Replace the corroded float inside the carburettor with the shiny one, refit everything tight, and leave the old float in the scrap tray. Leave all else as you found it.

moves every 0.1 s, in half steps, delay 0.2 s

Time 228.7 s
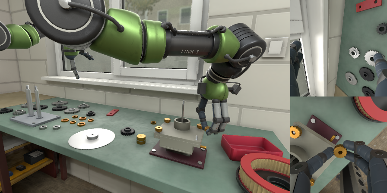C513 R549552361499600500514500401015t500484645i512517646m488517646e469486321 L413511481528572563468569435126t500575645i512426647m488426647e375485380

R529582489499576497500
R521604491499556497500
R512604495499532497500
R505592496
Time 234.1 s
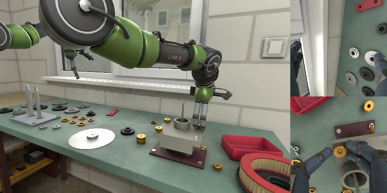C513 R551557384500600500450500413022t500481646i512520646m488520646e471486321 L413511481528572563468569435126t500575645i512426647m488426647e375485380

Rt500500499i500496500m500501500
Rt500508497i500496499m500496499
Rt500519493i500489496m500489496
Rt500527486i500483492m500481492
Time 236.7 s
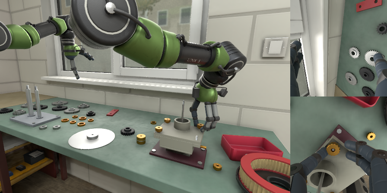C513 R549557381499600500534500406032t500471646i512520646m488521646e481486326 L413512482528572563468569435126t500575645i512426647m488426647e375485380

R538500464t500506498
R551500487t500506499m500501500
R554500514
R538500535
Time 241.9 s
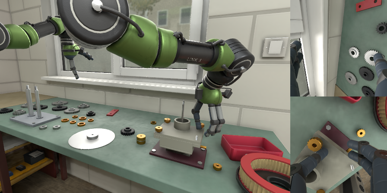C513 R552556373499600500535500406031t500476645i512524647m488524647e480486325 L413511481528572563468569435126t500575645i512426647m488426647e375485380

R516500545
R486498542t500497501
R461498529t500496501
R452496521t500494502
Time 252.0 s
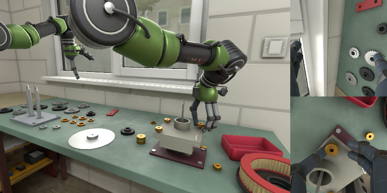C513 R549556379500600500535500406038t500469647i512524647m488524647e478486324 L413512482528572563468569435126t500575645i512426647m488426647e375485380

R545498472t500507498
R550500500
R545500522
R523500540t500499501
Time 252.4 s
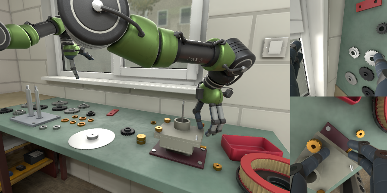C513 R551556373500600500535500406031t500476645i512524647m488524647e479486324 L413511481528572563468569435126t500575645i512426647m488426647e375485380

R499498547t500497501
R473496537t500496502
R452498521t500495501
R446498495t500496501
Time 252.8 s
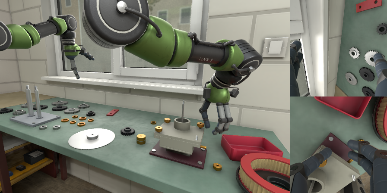C513 R557556379500600500534500406029t500478645i512524647m488524647e485485328 L414511481528572563468569435126t500575645i512426647m488426647e376485380

R446502470
R470500451t500504500
R496500445t500507499
R526500457t500507499
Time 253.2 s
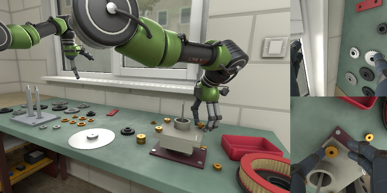C513 R549556379500600500534500406038t500469647i512524647m488524647e478486324 L413512482528572563468569435126t500575645i512426647m488426647e375485380

R546500475t500506499
R549500502t500504499
R544498524
R522498539t500499500
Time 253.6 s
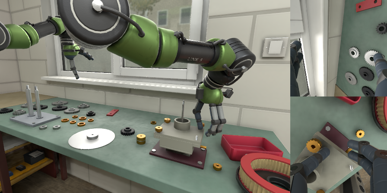C513 R553556373500600500534500406030t500477645i512524647m488524647e481486325 L413511481528572563468569435126t500575645i512426647m488426647e376485380

R498498545
R472498535t500497500
R454498525t500496501
R453498520t500496501
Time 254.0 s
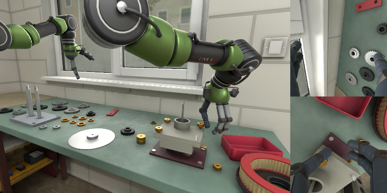C513 R557556379500600500534500406029t500478645i512524647m488524647e485485328 L414511481528572563468569435126t500575645i512426647m488426647e376485380

R457500520t500498500
R477496517
Rt500501500
Rt500501500
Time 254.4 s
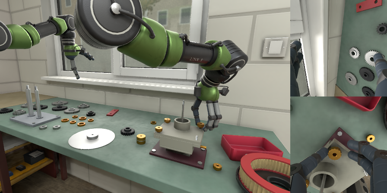C513 R550556383500600500534500406034t500473646i512524647m488524647e481485327 L413511481528572563468569435126t500575645i512426647m488426647e375485380

hold
Rt500501500
hold
R499498497500520500500t500505500i500495500m500494500
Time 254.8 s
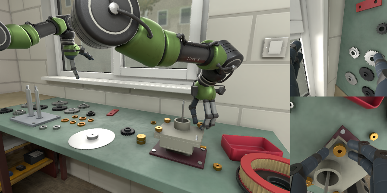C513 R550556384500600500534500406033t500474646i512524647m488524647e481485327 L413511481528572563468569435126t500575645i512426647m488426647e375485380

R499500497500556500500t500505500
R501502498500570500500t500505500i500495500m500494500
R500500500501554498500t500505500i500495500m500494500
Rt500505500i500495500m500494500
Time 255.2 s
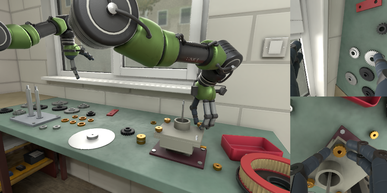C513 R550556384499600499518500402025t500478646i512520647m488520647e478486325 L413511481528572563468569435126t500575645i512426647m488426647e375485380

Rt500505500i500495500m500494500
Rt500501500i500498500m500498499
Rt500504498i500497499m500496498
Rt500508497i500494498m500493497
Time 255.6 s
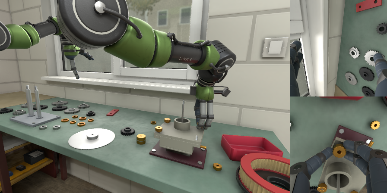C513 R550556384500600500501500400017t500482646i512517647m488516648e477486324 L413511481528572563468569435126t500575645i512426647m488426647e375485380

Rt500512495i500492496m500490496
R498498499500488500500t500511496i500492497
R498498499500468500500i500492497
R498496499500452500500m500490497
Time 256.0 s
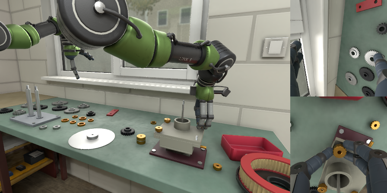C513 R550556385500600500501500400015t500483645i512516646m488515647e477486324 L413511481528572563468569435126t500575645i512426647m488426647e375485380

R499494497502450501500
R499492497502458501500
R498492499500466500500
R498490499500474500500
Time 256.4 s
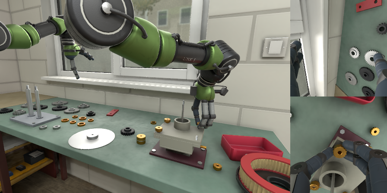C513 R550556385500600500522500402015t500483645i512516646m488515647e479486326 L413511481528572563468569435126t500575645i512426647m488426647e375485380

R498488499500478500500
R498486499500480500500
R498486499499482502500
R498486499500482500500
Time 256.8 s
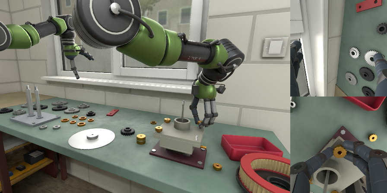C513 R550554384500600500540500408015t500483645i512516646m488515647e482485327 L413511481528572563468569435126t500575645i512426647m488426647e375485380

R498486499500484500500
R499488497500488500500
R499490497
hold
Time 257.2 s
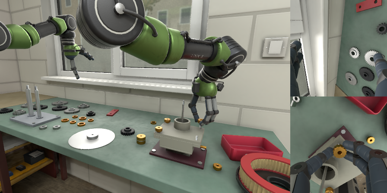C513 R550553384500600500548500412015t500483645i512516646m488515647e483485328 L413511481528572563468569435126t500575645i512426647m488426647e375485380

hold
R498498499
hold
R498496499
R498486499
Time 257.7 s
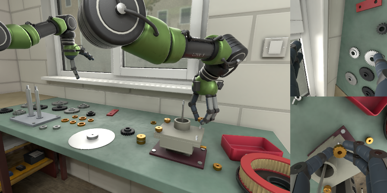C513 R550552384500600500550500413015t500483645i512516646m488515647e484485328 L413511481528572563468569435126t500575645i512426647m488426647e375485380

R500474500
R501470507500498500500
R503474520500496500500
R509498546500494500500
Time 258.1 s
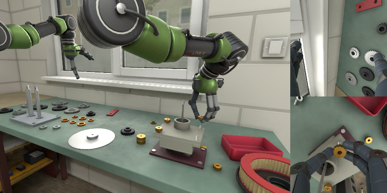C513 R550549385500600500550500413015t500483645i512516646m488515647e484485328 L413511481528572563468569435126t500575645i512426647m488426647e375485380

R515526568500492500500
R518560583500492500500
R517584585500492500500
R513606564500494500500
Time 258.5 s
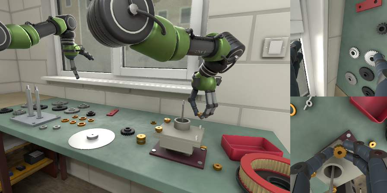C513 R552550392500600500553500415015t500483645i512516646m488515647e488484331 L413511481528572563468569435126t500575645i512426647m488426647e375485380

R507614541
R502606517503498499500
R500588504
R498564499
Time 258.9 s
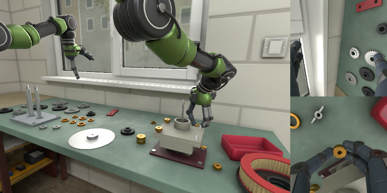C513 R554570403499600499556500417015t500483645i512516646m488515647e500479342 L413511481528572563468569435126t500575645i512426647m488426647e375485380

R499544497
hold
hold
hold
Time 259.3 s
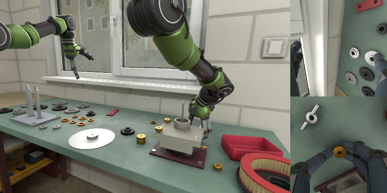C513 R554579403499600500556500417015t500483645i512516646m488515647e505476346 L413511481528572563468569435126t500575645i512426647m488426647e375485380

R496500498
hold
Rm500489496
Rt500505499i500496499m500494498
R498502499t500501500i500499500m500500501
Rt500499500i500502500m500502500
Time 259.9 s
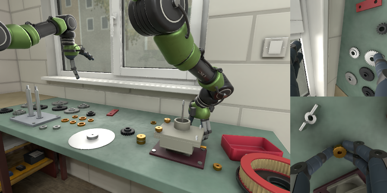C513 R554579403500600500556500417015t500483645i512516646m488515647e506476346 L413511481528572563468569435126t500575645i512426647m488426647e375485380

Rt500498499i500503500m500503500
Rt500497499i500504500m500505500
R499498497t500492500i500508500m500512500
R499490497t500490500i500511500m500514500
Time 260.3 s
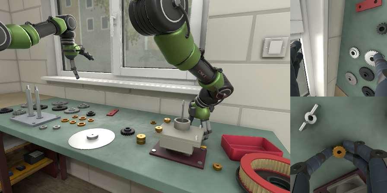C513 R554579404500600500556500417019t500481645i512518646m488516646e506476346 L413511481528572563468569435126t500575645i512426647m488426647e375485380

R497478496t500494500i500512500m500514500
R499452497i500505500m500506500
R498420499i500501500m500499500
R496392498500496500500i500498500
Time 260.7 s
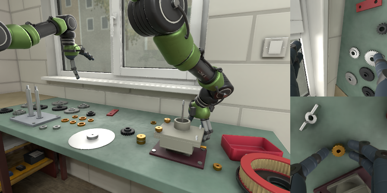C513 R554578403500600500556500417039t500472645i512528646m488529646e504477345 L413511481528572563468569435126t500575645i512426647m488426647e375485380

R492374498501492498500
R482374495502476496500
R470390492503452495500
R457416490506430489500
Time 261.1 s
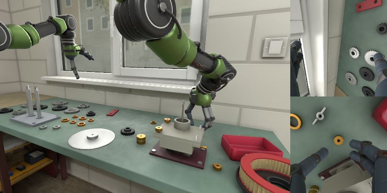C513 R554560403500600501558501419038t500472645i512527646m488527646e496481339 L413511481528572563468569435126t500575645i512426647m488426647e375485380

R449444488509416484500
R446464486512410479500
R444480485512408475500
R441490486511408472500
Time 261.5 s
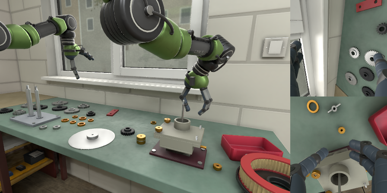C513 R548547402506600506585498447037t500472645i512527646m488527646e490483336 L413511481528572563468569435126t500575645i512426647m488426647e375485380

R442496484510408469500
R445498483509410466500
R449500481507410463500
R450500479502412463500
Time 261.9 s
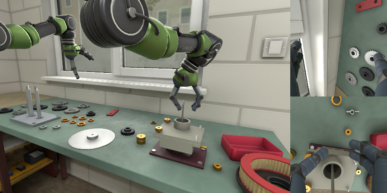C513 R539545400517597519599484496037t500472645i512527646m488527646e481485330 L413511481528572563468569435126t500575645i512426647m488426647e375485380

R452500476497412464500
R453498474492414466500
R455498470487414465500
R458498468483416468500
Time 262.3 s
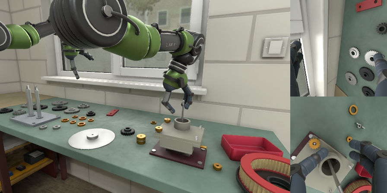C513 R531545397524592531583464543037t500472645i512527646m488527646e473486323 L413511481528572563468569435126t500575645i512426647m488426647e375485380

R460500464478416470500
R463498464473416474500
R464498462471414475500
R468498459468414480500
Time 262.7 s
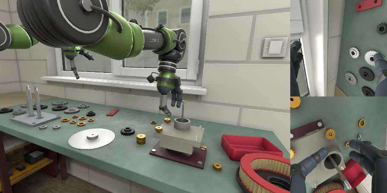C513 R524545392525591534545458579037t500472645i512527646m488527646e467486316 L413511481528572563468569435126t500575645i512426647m488426647e375485380

R469500458463414484500
R470498458461414492500
R470498456459412496500
R470504458462414499500
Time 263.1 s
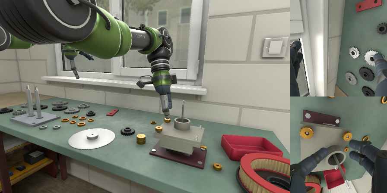C513 R519545385520594528496472596037t500472645i512527646m488527646e465485310 L413511481528572563468569435126t500575645i512426647m488426647e375485380

R472516459464416503500
R477526467467432509500
R487534479468454517500
R493530492472476517500
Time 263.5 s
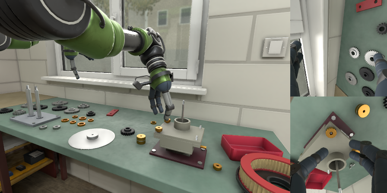C513 R514546379511598516455491589037t500472645i512527646m488527646e465485307 L413511481528572563468569435126t500575645i512426647m488426647e376485380

hold
hold
hold
hold
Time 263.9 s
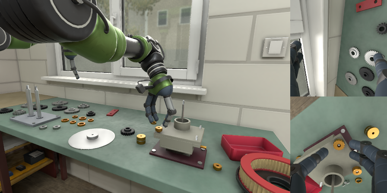C513 R512551376501600501438500578037t500472645i512527646m488527646e467486311 L413511481528572563468569435126t500575645i512426647m488426647e376485380

hold
hold
R501514498t500503500i500496500m500496500
R501528498499500502500t500504500
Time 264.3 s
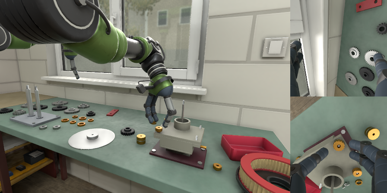C513 R512551376500600500438500578037t500472645i512527646m488527646e467486311 L413511481528572563468569435126t500575645i512426647m488426647e375485380

R500534496i500496500m500495500
R499528497t500504500i500496500m500495500
R499518497t500504500i500496500m500496500
Ri500496500m500496500
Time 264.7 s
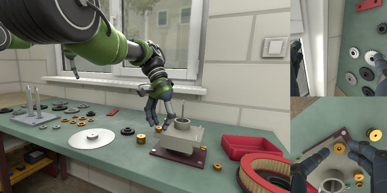C513 R513555376500600500438500578030t500476645i512523646m488523646e467486312 L413512481528572563468569435126t500575645i512426647m488426647e376485380

Rt500504500i500496500m500496500
Ri500496500m500496500
Rt500504500i500496500m500495500
Ri500496500m500501500
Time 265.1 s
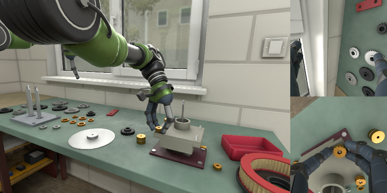C513 R513557376500600500438500578022t500480645i512519646m488519646e467486312 L413511481528572563468569435126t500575645i512426647m488426647e375485380

Rt500499500i500496500m500501500
Rt500501500i500499500m500498500
Rt500511496i500492497m500490497
R499498497500494500500t500520492i500486494m500483494
R497500496500462500500t500517493m500486495
R497498494500424500500t500518492i500485494m500484494
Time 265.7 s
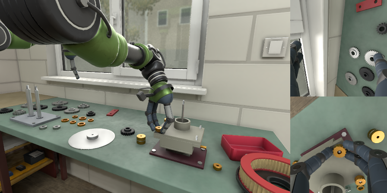C513 R513557376500600500438500578016t500483645i512515646m488516647e467486312 L413511481528572563468569435126t500575645i512426647m488426647e375485380

R497498494500396500500t500519491i500484493m500484493
R498498495501382498500t500522489i500482492m500482492
R498498495501378498500t500524487i500481491m500480491
R498498495501384498500t500525486i500480490m500479490
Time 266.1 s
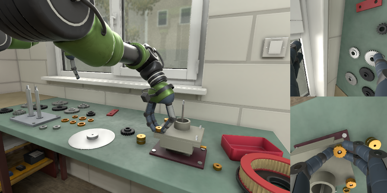C513 R513557376499600500412499547014t500484644i512514646m488515646e464484305 L413511481528572563468569435126t500575645i512426647m488426647e375485380

R499498493501416498500t500525487
Ri500480491
hold
hold
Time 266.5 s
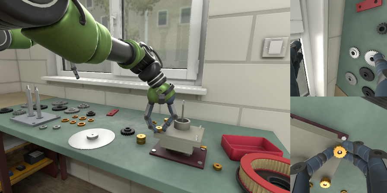C513 R513557376499600500400499490013t500484644i512514646m488515646e460482297 L413511481528572563468569435126t500575645i512426647m488426647e375485380

hold
hold
R497498496t500513495i500489496m500489496
R495498497t500499500i500499500m500499500
R486498497t500499500i500501500m500501500
